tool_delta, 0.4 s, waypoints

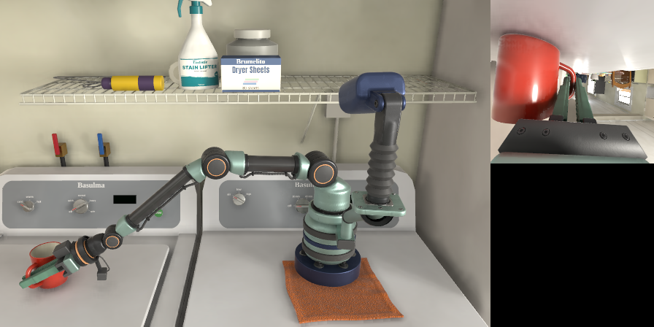R -527 599 816, -89 42 -15, 17 0 -99, 10. Camera 649, 0 35 94, 100 1 0

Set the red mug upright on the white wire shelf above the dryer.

R483502488500500501490
